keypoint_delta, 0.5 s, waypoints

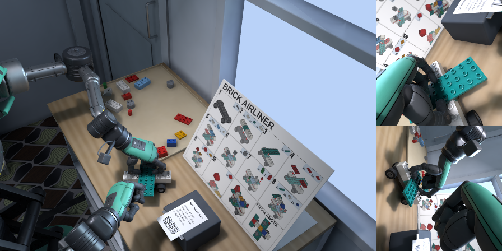R -120 753 509, 59 71 38, -19 -34 92, 0, tips 21 44 80, 17 48 125, 6 44 75, -10 40 66, -22 39 60. L -125 836 661, 1 100 -1, -100 1 0, 20, tips 16 -23 105, 17 -72 105, 6 -45 63, -10 -43 56, -22 -42 51. Base. Camera 1717, 0 69 72, 100 0 0

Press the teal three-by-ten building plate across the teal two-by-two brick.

R502501501501500498501500498t500500500i500500500m500500500r500500500l500500500 L500499499512500502482501502t500491498i501510499m500500500r501500500l501501501 B500500500
